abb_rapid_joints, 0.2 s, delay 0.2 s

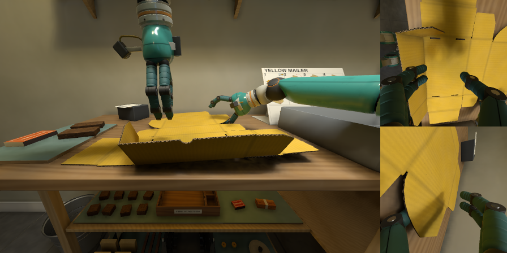R joints 74 43 -39 60 100 -39 -46, 752 -119 56, 57 68 -45, 28 35 89, 64, tips 0 -41 146, 12 39 146, -12 39 146. L joints 126 52 -93 104 -78 72 76, 490 53 126, 14 -5 -99, 99 0 14, 64, tips 0 41 146, 12 -40 147, -12 -40 147. Torso joints 428. Base. Head 0 17. Camera 195 0 168, 96 0 -30, 0 -100 0
T_ROB_R: MoveAbsJ [74.2,42.8,-39.2,59.7,100.4,-38.8,-46.1], vmax, fine, tool0;
T_ROB_R: g_MoveTo 63.8;
T_ROB_R: Set_thumb [0.0,-41.5,145.7];
T_ROB_R: Set_index [11.5,39.4,146.5];
T_ROB_R: Set_middle [-11.5,39.4,146.4];
T_ROB_L: MoveAbsJ [126.0,52.3,-93.4,104.3,-78.4,72.2,76.1], vmax, fine, tool0;
T_ROB_L: g_MoveTo 63.6;
T_ROB_L: Set_thumb [0.0,41.0,145.6];
T_ROB_L: Set_index [11.5,-39.8,146.6];
T_ROB_L: Set_middle [-11.5,-39.5,146.6];
Set_torso [428.4];
Set_base [0.0,0.0,0.0];
Set_head [-0.1,17.2];

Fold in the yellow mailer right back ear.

T_ROB_R: MoveAbsJ [74.0,42.5,-39.2,59.4,100.5,-38.8,-46.4], vmax, fine, tool0;
T_ROB_R: g_MoveTo 63.6;
T_ROB_R: Set_thumb [0.0,-41.0,145.7];
T_ROB_R: Set_index [11.5,39.7,146.5];
T_ROB_R: Set_middle [-11.5,39.7,146.4];
T_ROB_L: MoveAbsJ [119.8,47.6,-97.7,96.6,-81.3,69.7,71.3], vmax, fine, tool0;
T_ROB_L: g_MoveTo 63.8;
T_ROB_L: Set_thumb [0.0,40.5,145.3];
T_ROB_L: Set_index [11.5,-39.3,146.8];
T_ROB_L: Set_middle [-11.5,-39.8,146.7];
Set_torso [429.6];
Set_base [0.1,0.0,0.0];
